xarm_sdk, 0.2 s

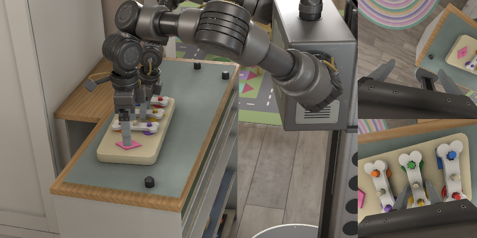R 546 -104 60, 18 -3 -98, -16 -99 0, 42. L 540 330 259, 0 0 -100, 0 -100 0, 110. Base. Camera 366 1593 1024, 3 -86 -51, -100 -2 -4
right.set_servo_cartesian([545.8, -104.2, 59.5, -179.9, -10.2, -8.9])
right.set_gripper_position(325)
left.set_servo_cartesian([540.4, 330.4, 258.8, 180.0, 0.0, 0.0])
left.set_gripper_position(850)
base.move(0.0, 0.0, 0.0)

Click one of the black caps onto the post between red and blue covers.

right.set_servo_cartesian([545.7, -106.1, 85.3, -179.9, -10.2, -9.0])
left.set_servo_cartesian([540.5, 330.4, 258.8, 180.0, 0.0, 0.0])
